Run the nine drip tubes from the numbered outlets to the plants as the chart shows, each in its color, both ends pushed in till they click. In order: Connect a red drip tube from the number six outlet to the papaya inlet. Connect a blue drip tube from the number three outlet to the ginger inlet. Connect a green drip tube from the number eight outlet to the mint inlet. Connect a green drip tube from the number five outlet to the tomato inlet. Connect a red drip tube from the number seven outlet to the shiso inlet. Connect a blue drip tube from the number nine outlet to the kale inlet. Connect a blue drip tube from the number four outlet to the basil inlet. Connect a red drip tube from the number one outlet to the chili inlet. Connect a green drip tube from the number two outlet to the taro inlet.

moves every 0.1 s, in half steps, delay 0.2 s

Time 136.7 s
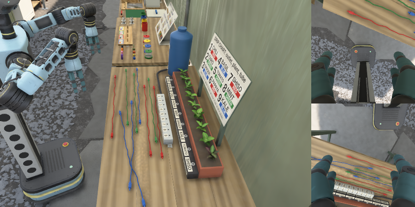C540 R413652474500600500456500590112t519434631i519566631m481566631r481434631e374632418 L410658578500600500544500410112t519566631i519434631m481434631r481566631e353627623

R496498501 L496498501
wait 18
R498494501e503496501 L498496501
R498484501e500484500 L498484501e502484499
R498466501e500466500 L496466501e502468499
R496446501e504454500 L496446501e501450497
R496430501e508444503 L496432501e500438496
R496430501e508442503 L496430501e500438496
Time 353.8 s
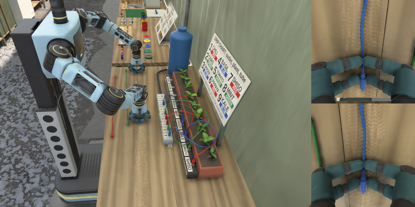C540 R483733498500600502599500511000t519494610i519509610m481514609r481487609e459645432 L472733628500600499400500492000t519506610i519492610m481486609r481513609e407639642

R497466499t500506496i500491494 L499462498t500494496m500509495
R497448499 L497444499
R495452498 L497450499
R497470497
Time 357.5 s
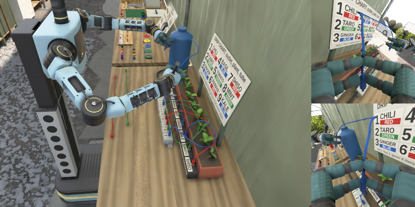C540 R533655505545515588585523453000t519494609i519507609m481512608r481489608e443646414 L529655579560516422433458439000t519506609i519493609m481488608r481511608e420647634

R488550509497556486500r500508495 L520548473519454482500
R489544506494556489500 L515544477517454483500
R488544502492556490500 L511540479519454482500e533452509
R487546501489560489500 L509538484519452482500e544450503
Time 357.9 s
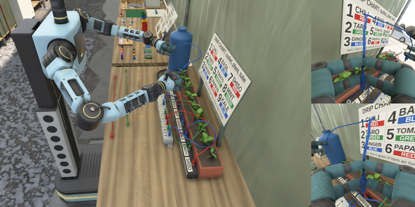C540 R533664506570509571570514430000t519494609i519507609m481512608r481489608e442645413 L535664574579514440446471421000t519506609i519493609m481488608r481511608e420649633

R485548501488566490500 L506542487523448481500e549468488
R482548504486570486500 L505548490524444478500
R481552505485574484500 L504552488528444477500
R476566509487566483500 L506566483524450478500
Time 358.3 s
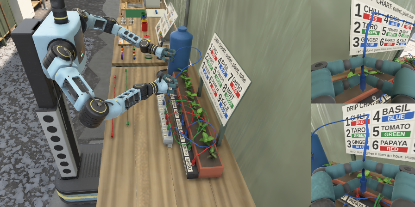C540 R532670506589506546545507411000t519494609i519507609m481512608r481489608e446648418 L537670571593510463465484408000t519506609i519493609m481488608r481511608e426643632

R469584514490554485500 L506584476521458481500
R463606516494536489500 L506606472512472487500e532570415
R460622517 L503620469e526566415
R463622516 L501620474e520556422
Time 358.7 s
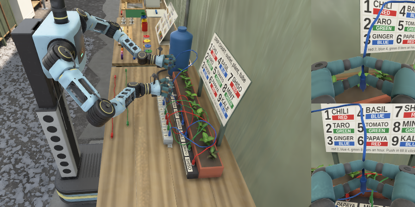C540 R529681507599501514514499401000t519494609i519507609m481512608r481489608e447660432 L539680570599502489489498401000t519506609i519493609m481488608r481511608e432653622

R469612514 L499612479e514548429
R478590508 L497592486e510536441
R487570505 L496570491
R492542501 L496544495
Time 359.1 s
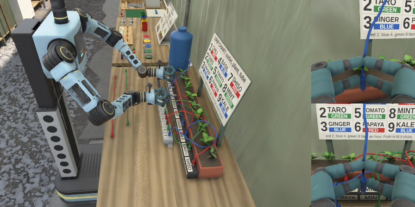C540 R524699509600498508508498400000t519494609i519507609m481512608r481489608e444668440 L540698566600499493493500400000t519506609i519493609m481488608r481511608e434660611

R496522500
hold
hold
hold
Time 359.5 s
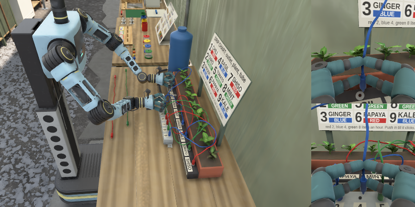C540 R523706509600499508508498400000t519494609i519507609m481512608r481489608e443669443 L540706566600500493493500400000t519506609i519493609m481488608r481511608e435662608

R498498501
hold
hold
R498498501 L498498501
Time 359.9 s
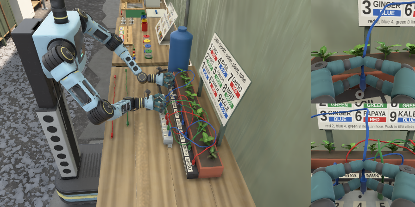C540 R523706509600499508508498400000t519494609i519507609m481512608r481489608e443669443 L540706566600500493493500400000t519506609i519493609m481488608r481511608e435662608

R499498503
hold
L498498501
hold
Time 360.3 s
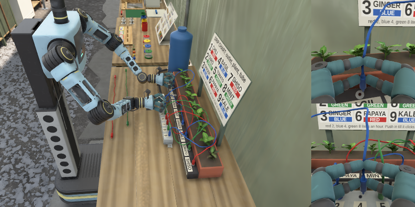C540 R523706509600499508508498400000t519494609i519507609m481512608r481489608e443669443 L540706566600500493493500400000t519506609i519493609m481488608r481511608e435662608

hold
hold
hold
R497502503 L496500506502500499500
